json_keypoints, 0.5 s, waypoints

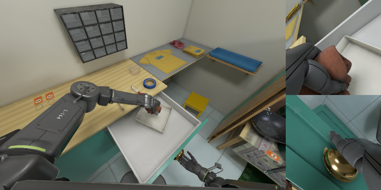R 281 -234 818, 75 63 21, 16 12 -98, 0, tips 54 80 67, 19 67 88, 4 73 95, -11 66 89, -29 73 91. L 533 -77 882, -1 0 -100, -75 66 1, 14, tips 14 -18 105, 18 -45 106, 3 -44 105, -11 -40 102, -24 -40 92. Base. Head 2 49. Camera 133 0 1498, 66 2 -75, 3 -100 0
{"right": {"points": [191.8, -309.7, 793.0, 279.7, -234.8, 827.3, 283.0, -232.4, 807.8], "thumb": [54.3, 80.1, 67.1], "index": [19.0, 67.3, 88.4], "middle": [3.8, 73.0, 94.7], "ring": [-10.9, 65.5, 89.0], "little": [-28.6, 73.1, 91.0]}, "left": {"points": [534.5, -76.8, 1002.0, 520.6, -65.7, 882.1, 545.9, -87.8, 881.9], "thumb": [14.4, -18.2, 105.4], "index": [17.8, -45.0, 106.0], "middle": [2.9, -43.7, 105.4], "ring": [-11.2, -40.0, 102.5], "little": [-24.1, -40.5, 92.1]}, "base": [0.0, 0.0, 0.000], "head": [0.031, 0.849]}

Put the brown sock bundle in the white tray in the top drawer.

{"right": {"points": [191.0, -310.6, 795.7, 279.0, -235.5, 828.9, 282.0, -232.9, 809.3], "index": [19.1, 66.3, 87.8], "middle": [3.8, 73.1, 94.8], "ring": [-10.8, 66.2, 88.8], "little": [-27.8, 62.4, 92.6]}, "left": {"points": [540.6, -79.6, 916.9, 532.7, -73.1, 796.9, 547.8, -86.2, 796.9], "thumb": [12.9, -24.8, 104.4], "index": [17.6, -42.0, 105.1], "middle": [3.1, -43.0, 105.4], "ring": [-10.8, -38.6, 101.8], "little": [-22.7, -39.8, 91.3]}, "base": [0.2, 0.0, 0.000]}
